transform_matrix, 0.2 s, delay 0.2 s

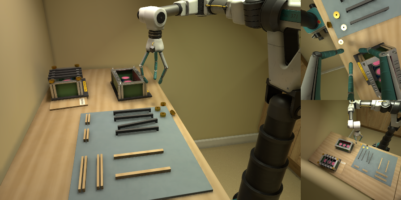R 370 -425 121, 1 0 -100, 57 -82 1, 56, tips 0 -34 200, 32 19 200, -29 17 200. Base. Camera 683 558 521, -26 -86 -44, -96 28 1
matrix: 0.819 0.574 0.006 0.370 0.574 -0.819 -0.004 -0.425 0.002 0.006 -1.000 0.121; gripper: 0.056; thumb: 0.000 -0.034 0.200; index: 0.032 0.019 0.200; middle: -0.029 0.017 0.200
base: 0.000 0.000 0.000

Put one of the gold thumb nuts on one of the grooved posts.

matrix: 0.711 0.704 0.005 0.346 0.704 -0.711 -0.004 -0.388 0.001 0.007 -1.000 0.095; gripper: 0.037; thumb: 0.000 -0.024 0.199; index: 0.021 0.012 0.199; middle: -0.019 0.011 0.199
